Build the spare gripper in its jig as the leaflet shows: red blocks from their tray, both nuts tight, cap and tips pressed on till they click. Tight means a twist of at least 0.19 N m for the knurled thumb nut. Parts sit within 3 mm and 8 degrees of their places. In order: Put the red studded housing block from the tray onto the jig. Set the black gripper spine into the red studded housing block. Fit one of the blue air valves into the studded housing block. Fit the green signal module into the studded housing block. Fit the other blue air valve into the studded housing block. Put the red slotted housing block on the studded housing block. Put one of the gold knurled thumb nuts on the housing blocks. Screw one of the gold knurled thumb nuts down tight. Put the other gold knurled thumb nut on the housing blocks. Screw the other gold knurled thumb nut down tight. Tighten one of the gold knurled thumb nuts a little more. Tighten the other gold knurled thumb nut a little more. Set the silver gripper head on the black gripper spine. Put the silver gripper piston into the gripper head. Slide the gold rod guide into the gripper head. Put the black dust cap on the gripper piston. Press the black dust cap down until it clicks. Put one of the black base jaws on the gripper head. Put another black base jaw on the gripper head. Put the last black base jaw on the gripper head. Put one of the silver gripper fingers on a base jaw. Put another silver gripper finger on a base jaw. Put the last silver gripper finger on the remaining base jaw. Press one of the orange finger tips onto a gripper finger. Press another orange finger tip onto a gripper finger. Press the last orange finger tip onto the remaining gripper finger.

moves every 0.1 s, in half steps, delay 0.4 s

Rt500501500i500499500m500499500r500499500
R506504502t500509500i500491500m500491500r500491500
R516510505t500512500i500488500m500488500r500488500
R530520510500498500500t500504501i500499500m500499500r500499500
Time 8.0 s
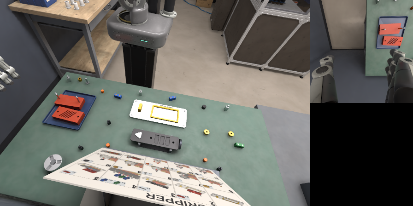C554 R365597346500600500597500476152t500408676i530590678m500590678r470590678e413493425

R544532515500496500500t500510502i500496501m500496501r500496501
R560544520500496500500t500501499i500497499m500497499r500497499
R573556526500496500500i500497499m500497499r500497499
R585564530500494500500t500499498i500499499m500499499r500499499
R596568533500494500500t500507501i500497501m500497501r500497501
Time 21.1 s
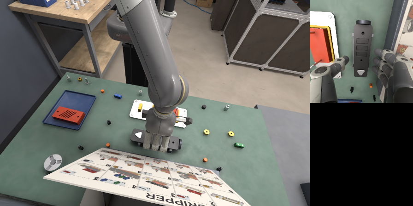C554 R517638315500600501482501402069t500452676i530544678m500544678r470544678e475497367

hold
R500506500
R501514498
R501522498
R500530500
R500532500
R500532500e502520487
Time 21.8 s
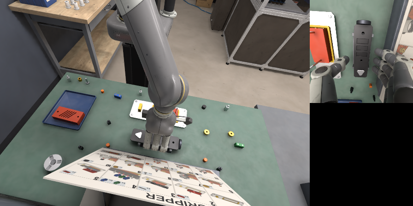C554 R517639315500600500483500401070t500452676i530545678m500545678r470545678e475497367

R500524500e500516490
R500514500e500510493
R500506500e502504497
Re501500498
hold
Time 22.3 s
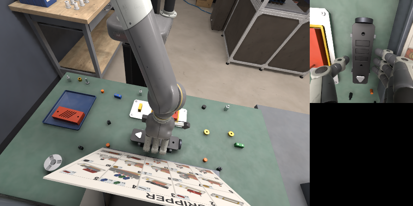C554 R518647315500600501483501401070t500452676i530545678m500545678r470545678e476502363

hold
Rt500504500i500496500m500496500r500496500
R500500500t500512500i500488500m500488500r500488500
Rt500512500i500488500m500488500r500488500
Rt500501500i500499500m500499500r500499500
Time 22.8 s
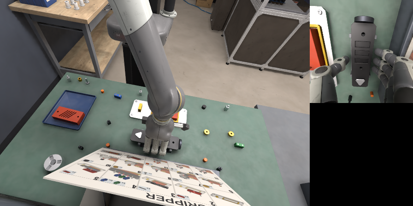C554 R518648315500600500483500401070t500452676i530546678m500545678r470545678e476503362

Rt500507498i500498499m500498499r500498499
Rt500517495i500494498m500493498r500493498
Rt500526492i500487497m500487497r500487497
hold
R499498502t500524493i500485497m500485497r500485497
R501492508
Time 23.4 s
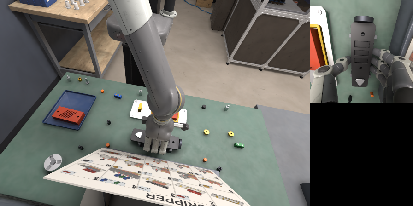C554 R518648315500600500483500401052t500462675i530537678m500537678r470537678e476503362

R501484518
R503472535
R504462548
R505454556
R504452561
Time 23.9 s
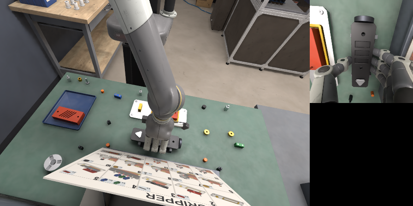C554 R518646318500600500483500401051t500462675i530537678m500537678r470537678e476501364

R504454558
R506460552
R504470538e497474530
R502480524502500501500e495486519
R500490510
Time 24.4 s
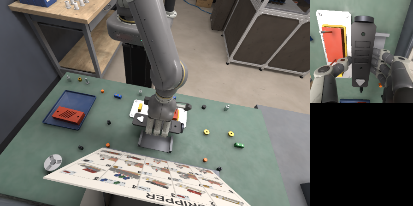C554 R519635332500600500483500401051t500462675i530537678m500537678r470537678e477488375

hold
hold
hold
hold
hold
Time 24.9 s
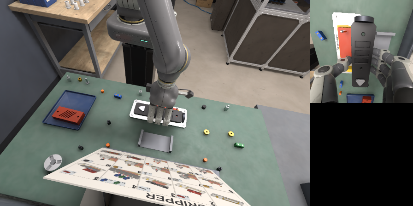C554 R520630337499600500483500401051t500462675i530537678m500537678r470537678e477483380

hold
R502500507
R504500515
R503500525
R506500532
R509500542498502499500
R511502546
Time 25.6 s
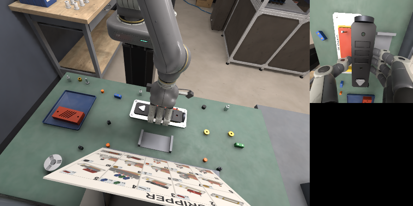C554 R520631339499600500483500401051t500462675i530537678m500537678r470537678e477483381

R507502540
R505504529
R504504518
R503502510
hold
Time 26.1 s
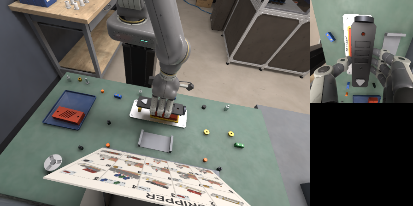C554 R523631350500600499482499402051t500462675i530537678m500537678r470537678e481480385

hold
hold
R499502502
R499506502
R500508500
R500510500
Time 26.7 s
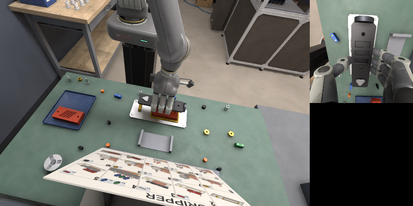C554 R523632352500600500482500402051t500462675i530537678m500537678r470537678e482479385

R500510500
R500508500
R500508500
R500510500
R500510500
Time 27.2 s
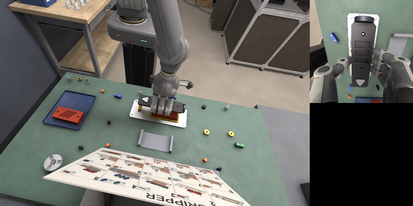C554 R523635352500600500482500402051t500462675i530537678m500537678r470537678e483481383

R500508500
R500508500
R500510500
R500510500
R500508500
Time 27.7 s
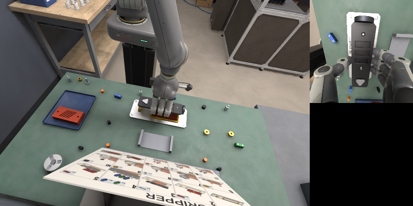C554 R523638352500600500482500402051t500462675i530537678m500537678r470537678e484482381

R500508500
R499508502
R499510502
R500510500
R500508500
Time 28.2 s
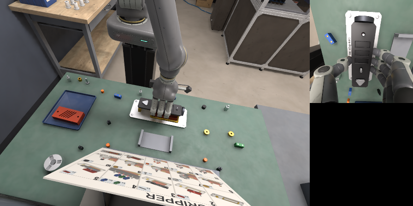C554 R523640352500600500482500402051t500462675i530537678m500537678r470537678e486484379

R500508500
R500508500e499508492
R500510500
R499510502
R500508500
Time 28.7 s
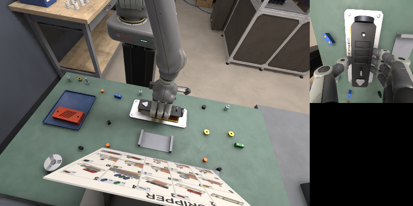C554 R523644352500600500482500402051t500462675i530537678m500537678r470537678e487486378

R500506500
hold
R500500500500500500500
hold
hold
